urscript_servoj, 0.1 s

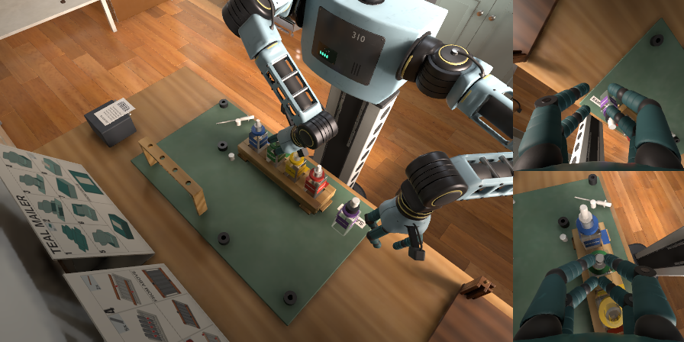R joints 112 -14 -121 86 -56 94 99, 329 -5 949, -15 -57 -81, -97 26 0, 8, tips 18 -10 131, 19 14 131, -19 6 131, -19 -7 131. L joints 82 81 -71 114 -87 101 -16, 408 366 1027, -1 0 -100, 66 -76 0, 24, tips 18 20 131, 19 -20 131, -19 -20 131, -19 20 131. Torso joints 704. Base. Camera 793 360 1659, -40 -40 -83, -71 70 1
servoj([1.9567, -0.2488, -2.1069, 1.4997, -0.9699, 1.6345, 1.7327]) # right
rq_move(236) # right
set_thumb([0.018, -0.010, 0.131]) # right
set_index([0.019, 0.014, 0.131]) # right
set_middle([-0.019, 0.006, 0.131]) # right
set_ring([-0.019, -0.007, 0.131]) # right
servoj([1.4338, 1.4121, -1.2460, 1.9872, -1.5148, 1.7573, -0.2792]) # left
rq_move(200) # left
set_thumb([0.018, 0.020, 0.131]) # left
set_index([0.019, -0.020, 0.131]) # left
set_middle([-0.019, -0.020, 0.131]) # left
set_ring([-0.019, 0.020, 0.131]) # left
set_torso([0.704])
set_base([0.000, 0.000, 0.0000])

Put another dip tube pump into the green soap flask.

rq_move(243) # right
set_thumb([0.018, -0.009, 0.131]) # right
set_index([0.019, 0.013, 0.131]) # right
set_middle([-0.019, 0.005, 0.131]) # right
rq_move(202) # left
set_index([0.019, -0.019, 0.131]) # left
set_ring([-0.019, 0.019, 0.131]) # left
set_base([0.000, 0.000, -0.0001])
